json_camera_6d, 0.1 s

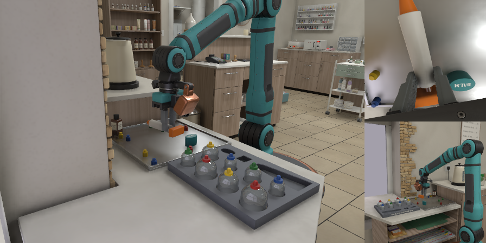R -47 16 941, -2 95 30, 65 -21 73, 27. Camera 1096, 2 -95 -30
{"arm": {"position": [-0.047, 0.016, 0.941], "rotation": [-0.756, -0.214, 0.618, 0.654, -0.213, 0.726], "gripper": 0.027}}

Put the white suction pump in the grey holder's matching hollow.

{"arm": {"position": [0.001, -0.003, 0.896], "rotation": [-0.733, -0.218, 0.645, 0.680, -0.206, 0.703], "gripper": 0.000}}
